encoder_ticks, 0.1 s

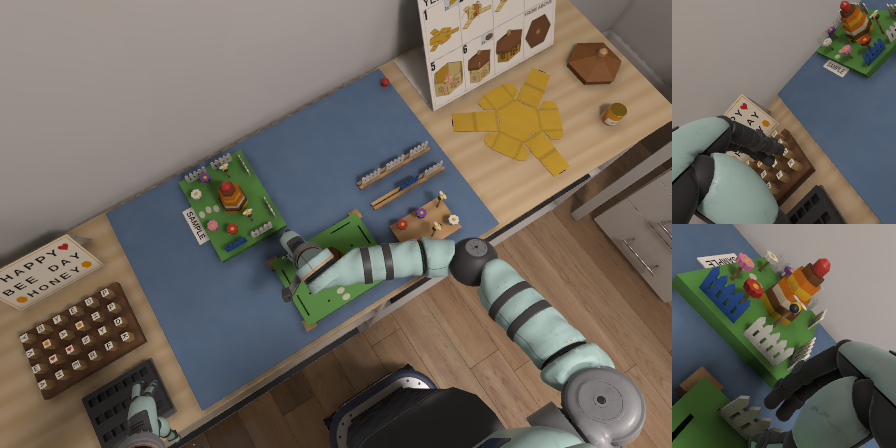R joints 73 21 -66 75 53 -86 98, 601 15 64, 8 0 -100, 100 1 8, 19, tips 13 21 105, 19 52 105, 6 52 105. L joints 17 122 -12 130 97 -49 65, 419 354 251, 0 0 -100, -100 0 0, 81, tips 13 10 103, 18 -89 104, 3 -89 105. Torso joints 243. Base. Camera 304 80 1098, 27 -17 -95, -52 -85 0
2878,2282,1292,2907,2649,1073,3164,19,13,21,105,19,52,105,6,52,105,2244,3441,1914,3525,3156,1494,2789,81,13,10,103,18,-89,104,3,-89,105,243,0,0,2048

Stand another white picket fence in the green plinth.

2881,2342,1324,2976,2696,1030,3156,14,13,26,105,19,52,105,6,52,105,2242,3440,1917,3526,3156,1492,2791,81,13,10,103,18,-89,104,3,-89,105,243,0,0,2048
